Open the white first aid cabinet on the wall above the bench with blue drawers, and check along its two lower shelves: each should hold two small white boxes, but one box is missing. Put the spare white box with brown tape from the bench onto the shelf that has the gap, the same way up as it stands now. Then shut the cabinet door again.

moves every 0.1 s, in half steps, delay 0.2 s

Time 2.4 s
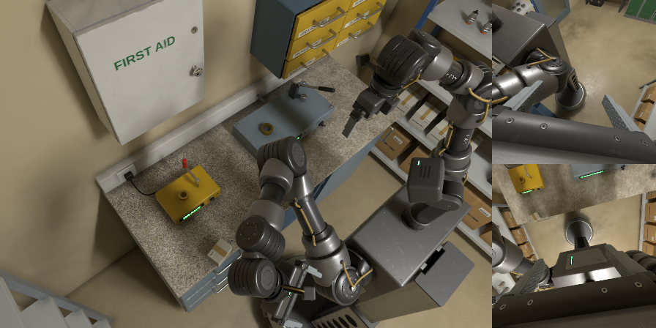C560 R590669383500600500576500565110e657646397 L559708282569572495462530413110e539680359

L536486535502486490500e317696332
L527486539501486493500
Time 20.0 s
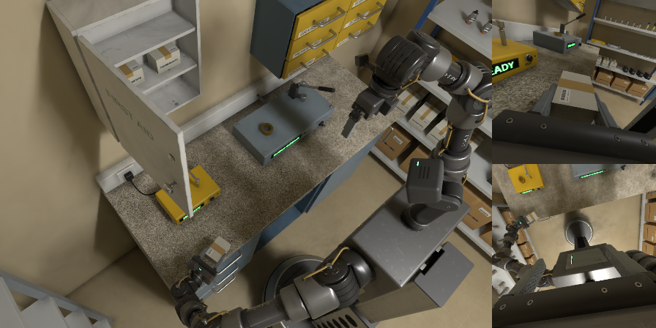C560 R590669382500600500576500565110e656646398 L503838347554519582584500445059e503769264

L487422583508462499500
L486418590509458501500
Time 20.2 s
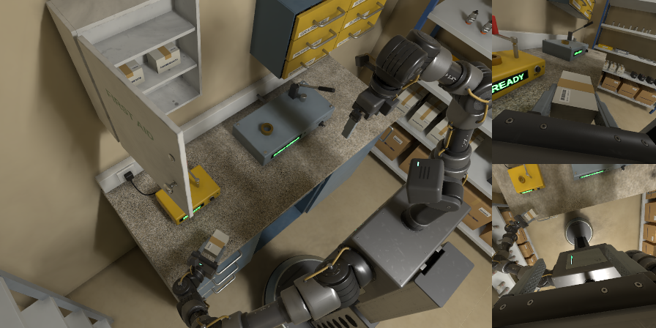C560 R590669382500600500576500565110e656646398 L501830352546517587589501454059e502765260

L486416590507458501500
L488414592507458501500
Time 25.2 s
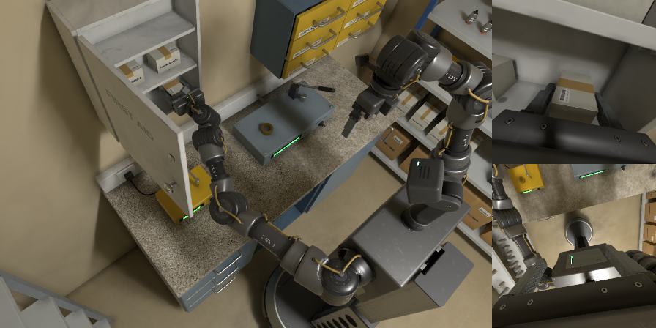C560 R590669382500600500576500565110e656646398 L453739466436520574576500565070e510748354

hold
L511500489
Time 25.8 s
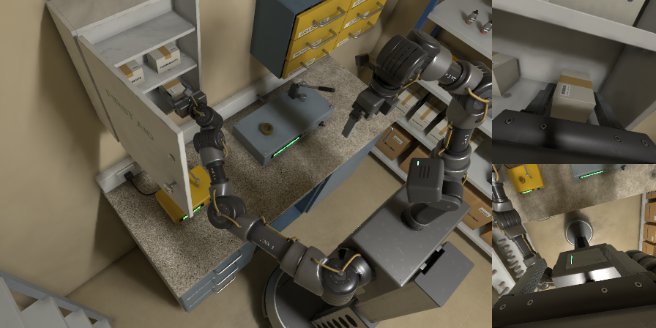C560 R590669383500600500576500565110e656646398 L456739463436520574576500565070e509751351

L562500420501500502460
L553518415507500501460
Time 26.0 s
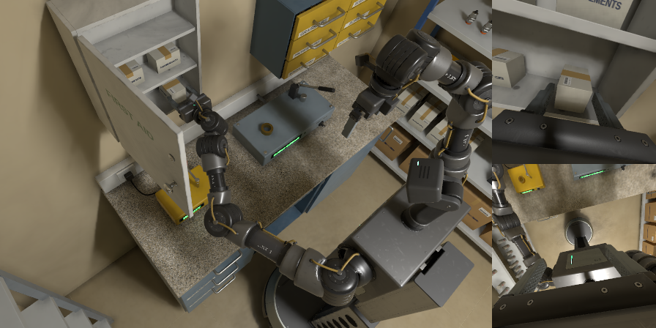C560 R590669382500600500576500565110e656646398 L461738457436520574576500565070e506755346

L535538418513500501460e482564414
L514560418518502501460
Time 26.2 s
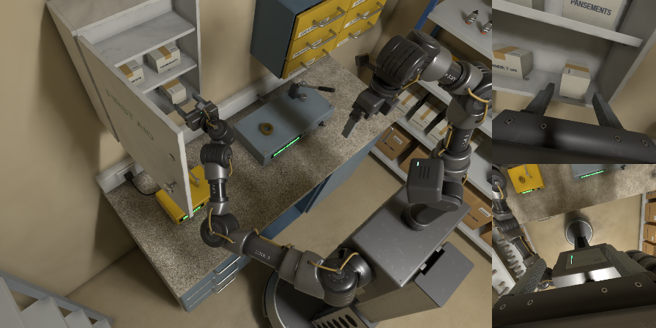C560 R590669382500600500576500565110e656646398 L468739448436519574576500565069e504760340

L498572416521502504460
L487576412524502505467
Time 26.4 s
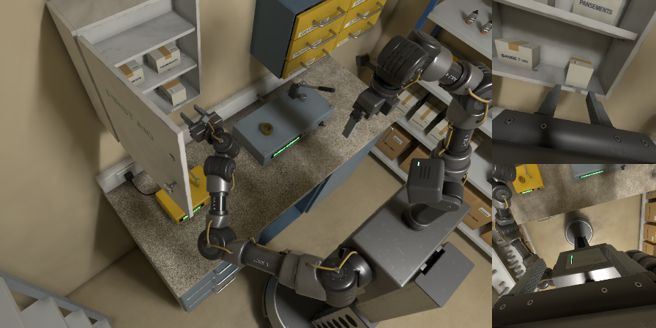C560 R590669382500600500576500565110e656646398 L471743440436515575576497565040e502766331

L484572409525504507500
L482568406524504510500
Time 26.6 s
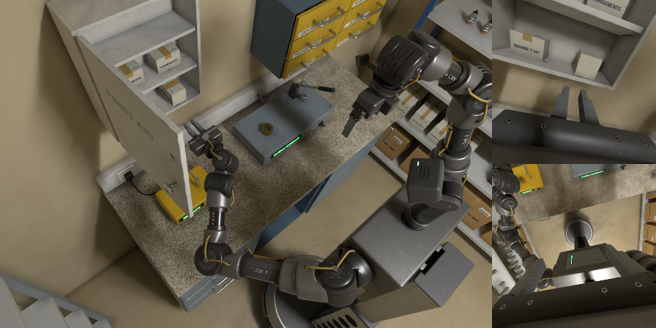C560 R590669382500600500576500565110e656646398 L470750432436508577576493564011e500771320

L481564404524502510500
L481558402524502511500
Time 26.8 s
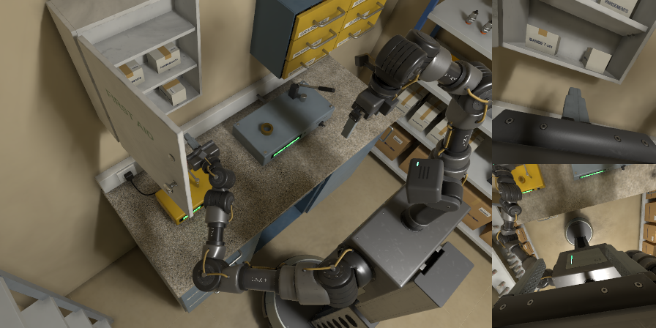C560 R590669382500600500576500565110e656646398 L468757423437501578577489562000e500776308

L478554401524500511500
L478546395525500513500
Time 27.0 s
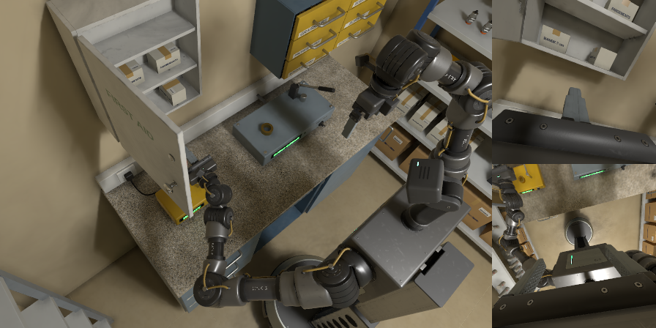C560 R590669382500600500576500565110e656646398 L467763413438493578578487561000e501780297

L478534390525500513500
L476518386522500512500
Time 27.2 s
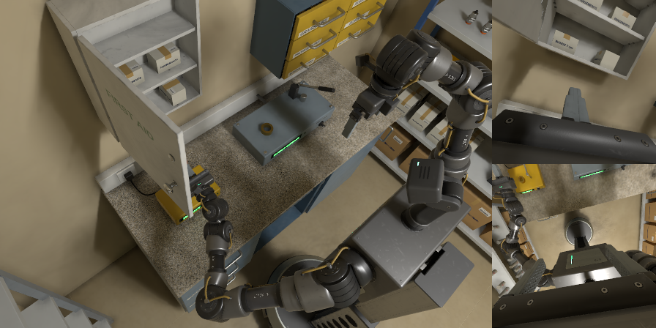C560 R590669382500600500576500565110e656646398 L464770400439482577579485559000e504784283

L475500385517502510500
L475480385515502509500
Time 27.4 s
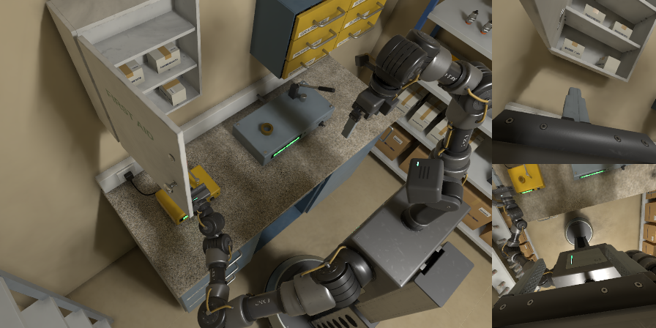C560 R590669382500600500576500565110e656646398 L463772392440475576580484558000e506784279

L477466388510502509500
L482450395508500508500
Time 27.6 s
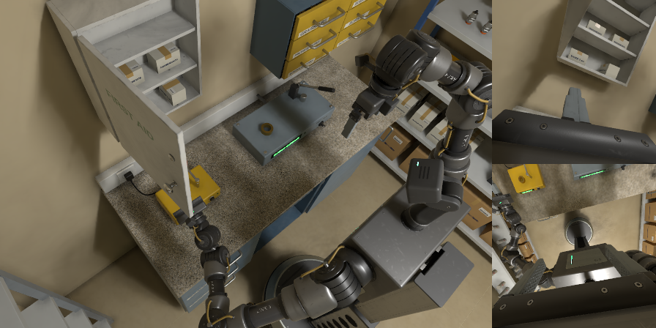C560 R590669382500600500576500565110e656646398 L460771380441469575581484557000e507782270

L484438400506500508500
L492428408505502507500
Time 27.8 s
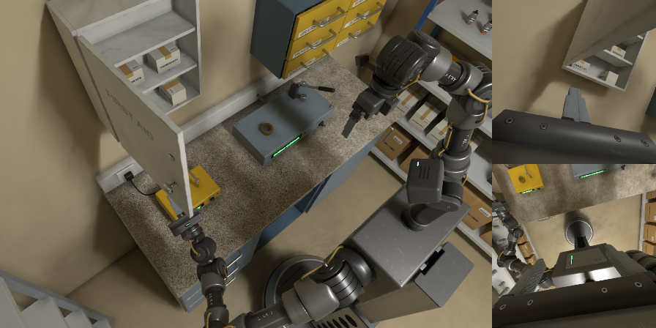C560 R590669382500600500576500565110e656646398 L458768369443465574582484556000e508777261

L501418415506504508500
L520412433508504508500
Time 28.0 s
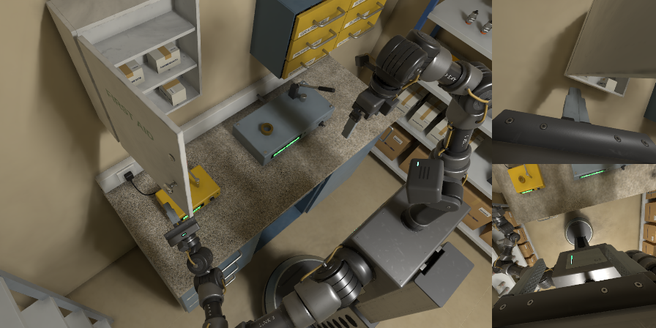C560 R590669382500600500576500565110e656646398 L457761359444462574582486555000e508769253

L539416460508506508500
L557436502505510507500
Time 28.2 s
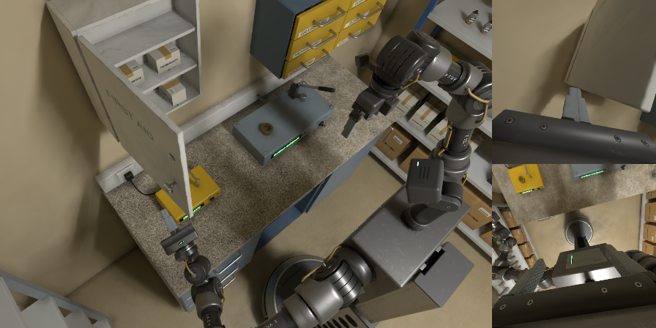C560 R590669382500600500576500565110e656646398 L458753351446460574583487554000e508759246

L570460538500512506500
L574482562500512504500
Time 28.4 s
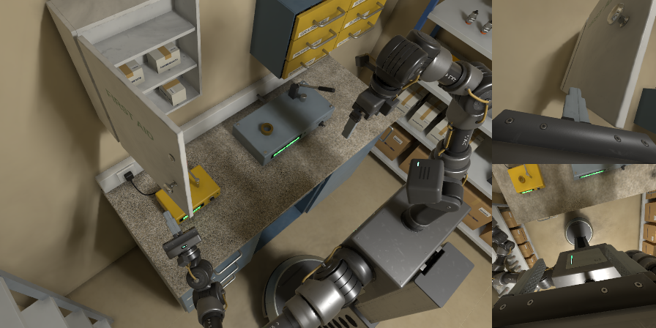C560 R590669382500600500576500565110e656646398 L463745348449457574585487551000e509750242

L572494574499512503500
L569500582499510503500
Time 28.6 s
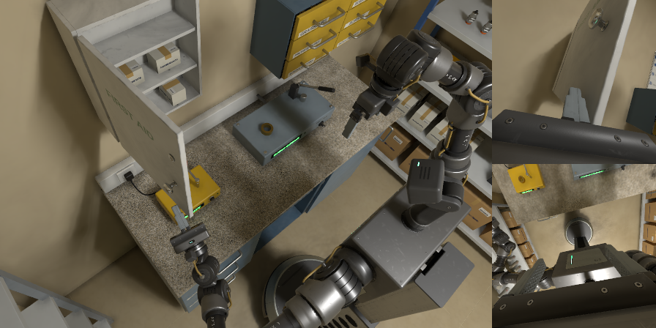C560 R590669382500600500576500565110e656646398 L470742352452456576587489548000e508749242

L563500584499510503500e490574558
L559500588501510502500e488574570
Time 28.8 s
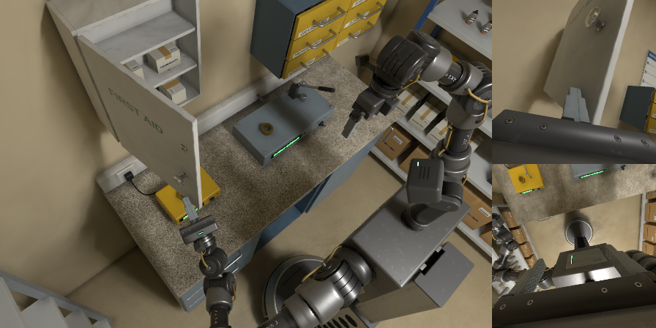C560 R590669382500600500576500565110e656646398 L477741360456456578589490545000e508755245

L553500591500508500500
L546502595498508501500
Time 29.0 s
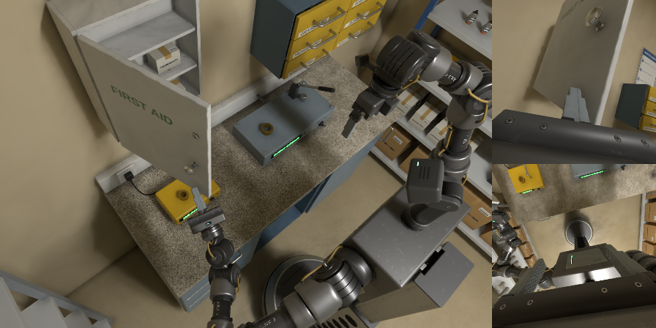C560 R590669382500600500576500565110e656646397 L483741369458455579590490542000e507763251

L540500596
L532500597498506501500
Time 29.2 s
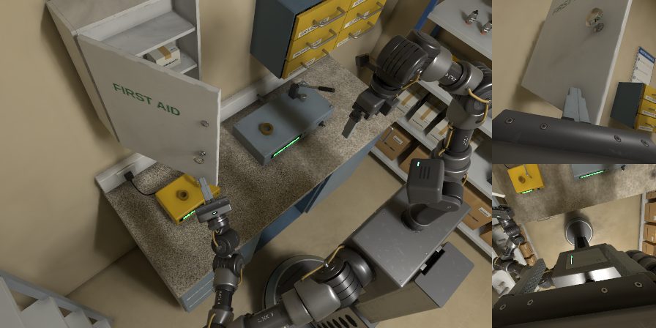C560 R590669382500600500576500565110e656646397 L488741378460455580591490540000e506771259

L529502601498506501500
L521500602496504500500
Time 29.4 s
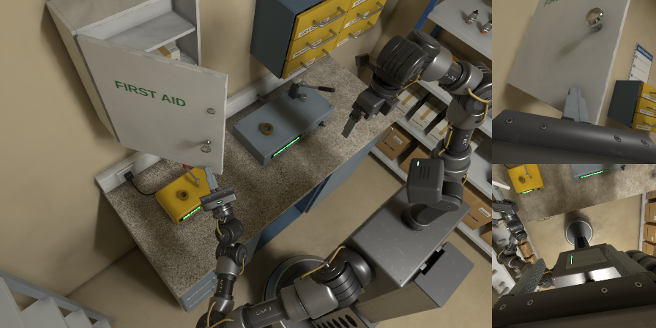C560 R590669382500600500576500565110e656646397 L491741388462455581592491538000e505778268

L515500602496504500500
L506500602
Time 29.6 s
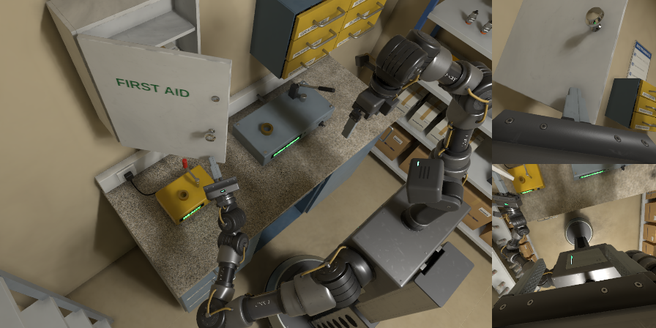C560 R590669382500600500576500565110e656646397 L494741400464456582593491536000e505785283

L499502602497502499500e502506597
L492502601495500498500
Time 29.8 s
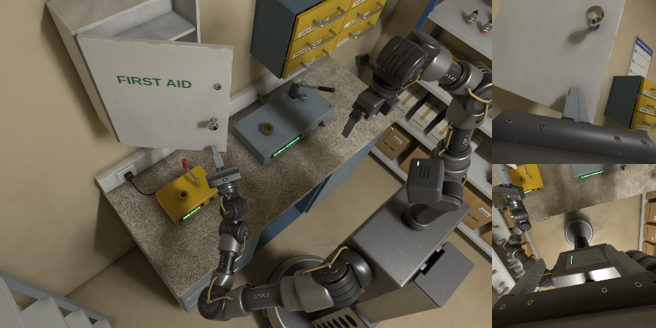C560 R590669382500600500576500565110e656646397 L495741408464457583593492536000e505786288

L486502601
L479502600495498498500
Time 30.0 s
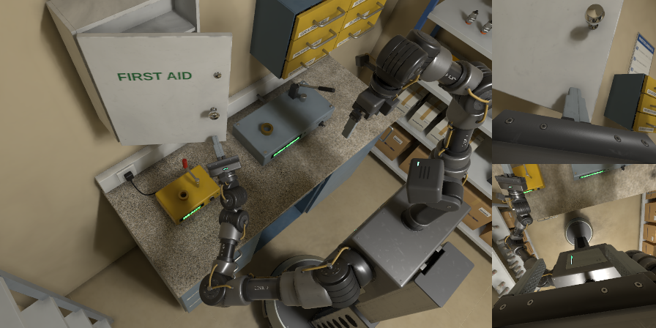C560 R590669382500600500576500565110e656646397 L494741418465458583593492535000e505787298

L474502598
L466500595495498498500
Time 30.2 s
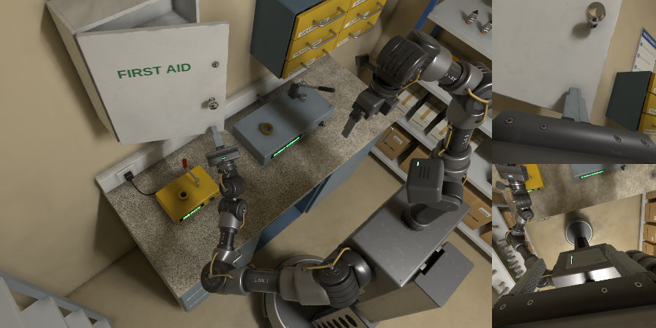C560 R590669382500600500576500565110e656646397 L493741428464459584593492536000e506787308

L460502591495496498500
L458502581494496496500
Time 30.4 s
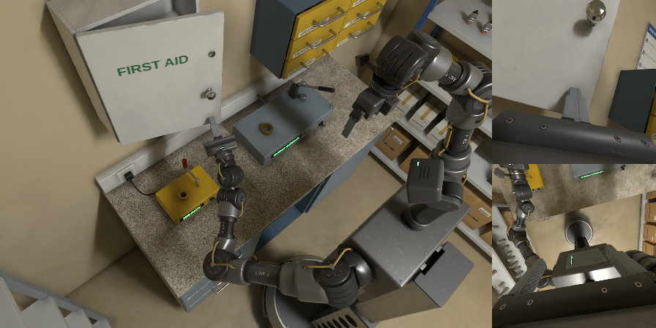C560 R590669382500600500576500565110e656646397 L490741438464460584593492536000e507786317

L460504571494496496500
L463502557
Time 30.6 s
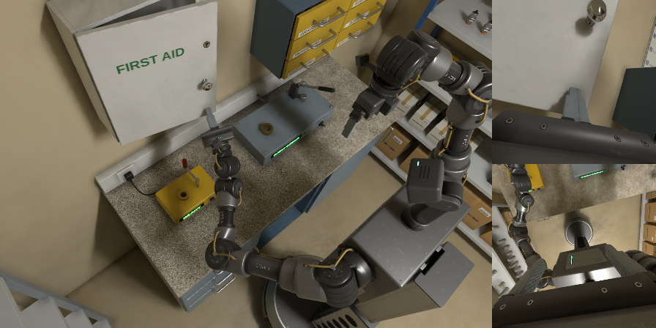C560 R590669382500600500576500565110e656646397 L486741447462462584592492537000e508784325

L468500544497496497500
L477500527
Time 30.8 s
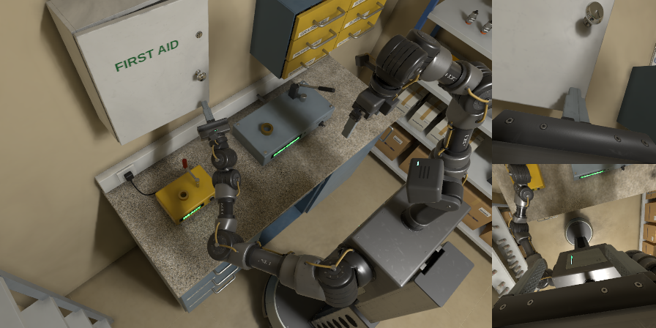C560 R590669382500600500576500565110e656646397 L482742456461464585592492539000e510780335

L486502512
hold
